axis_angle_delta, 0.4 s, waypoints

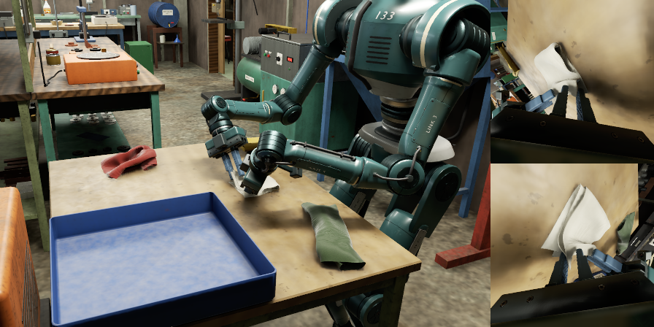R 437 -95 32, -7 67 -74, -66 52 54, 17. L 431 -12 32, -7 -67 -74, 66 52 -54, 17. Base. Camera 873 958 518, -37 -85 -37, -92 40 2

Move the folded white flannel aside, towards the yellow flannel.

right position: 0.1 -5.9 2.8; rotation: 0.81 -0.08 0.58 0.9
left position: 0.0 4.5 2.1; rotation: -0.78 -0.63 0.04 0.5
base: 0.0 0.0 0.0
